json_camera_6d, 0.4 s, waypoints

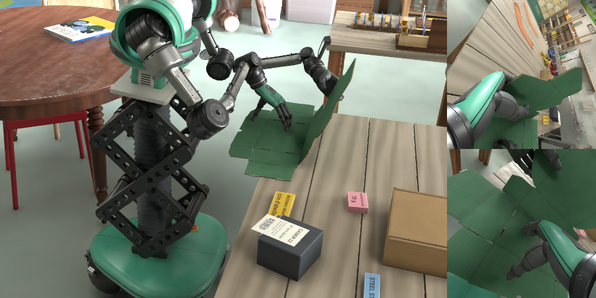R 157 -93 2040, -12 88 46, 96 22 -17, 96, tips 15 -12 123, 21 106 124, 4 107 125, -13 107 122, -28 104 102. L 351 -191 1996, -25 46 -85, -85 -52 -3, 28, tips 15 -25 124, 21 -68 125, 4 -69 125, -13 -70 122, -28 -72 109. Base. Camera 1710, 3 -88 -48
{"right": {"position": [0.157, -0.093, 2.040], "rotation": [0.253, -0.420, 0.872, 0.960, 0.219, -0.173], "gripper": 0.096, "thumb": [0.015, -0.012, 0.123], "index": [0.021, 0.106, 0.124], "middle": [0.004, 0.107, 0.125], "ring": [-0.013, 0.107, 0.122], "little": [-0.028, 0.104, 0.102]}, "left": {"position": [0.351, -0.191, 1.996], "rotation": [0.460, -0.715, -0.526, -0.852, -0.523, -0.034], "gripper": 0.028, "thumb": [0.015, -0.025, 0.124], "index": [0.021, -0.068, 0.125], "middle": [0.004, -0.069, 0.125], "ring": [-0.013, -0.070, 0.122], "little": [-0.028, -0.072, 0.109]}, "base": [0.000, 0.000, 0.000]}

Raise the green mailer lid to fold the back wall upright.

{"right": {"position": [0.155, -0.089, 2.043], "rotation": [0.249, -0.420, 0.873, 0.958, 0.238, -0.159], "gripper": 0.096, "thumb": [0.015, -0.012, 0.123], "index": [0.021, 0.106, 0.124], "middle": [0.005, 0.106, 0.126], "ring": [-0.013, 0.107, 0.122], "little": [-0.028, 0.104, 0.102]}, "left": {"position": [0.311, -0.206, 2.000], "rotation": [0.197, -0.835, -0.513, -0.947, -0.297, 0.119], "gripper": 0.027, "thumb": [0.015, -0.025, 0.125], "index": [0.021, -0.069, 0.125], "middle": [0.004, -0.067, 0.125], "ring": [-0.012, -0.068, 0.121], "little": [-0.028, -0.071, 0.109]}, "base": [0.000, 0.000, 0.000]}
